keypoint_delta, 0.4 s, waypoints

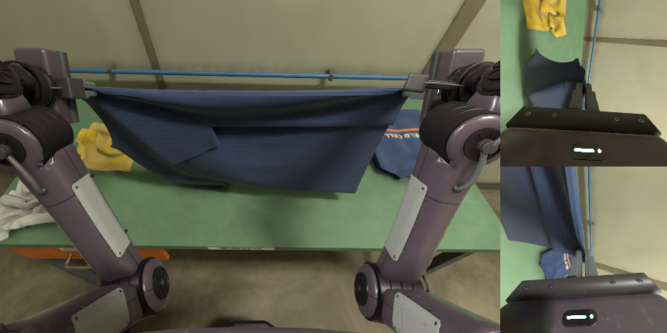R 318 287 416, 0 57 82, 0 -82 57, 5. L -320 288 416, 0 58 81, 0 -81 58, 5. Base. Head 0 52. Camera 1519, 0 79 61, 100 0 0

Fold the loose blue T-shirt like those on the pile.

R500460500500503498500496503 L501460500499495502499502497 B500500500
